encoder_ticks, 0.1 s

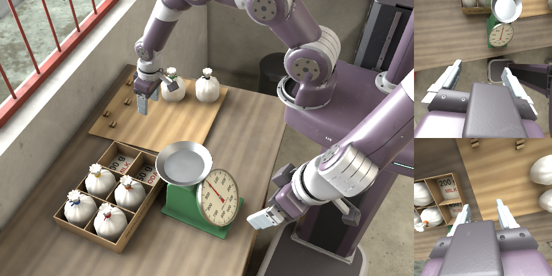R joints 88 43 34 75 3 20 -3, 84 -651 982, 2 -14 -99, -100 -5 -1, 60. L joints -33 31 4 98 40 44 -97, 391 -148 1198, -10 -46 -88, -98 21 0, 94. Torso joints 884. Base. Camera 819 -62 1862, -59 -31 -75, -46 89 -1
3044,2535,2433,2903,2077,2275,2016,60,1669,2397,2098,3162,2499,2545,941,94,884,0,0,2048

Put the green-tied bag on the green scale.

3120,2558,2412,2872,2050,2303,2044,60,1669,2396,2098,3162,2498,2545,942,94,884,0,0,2048
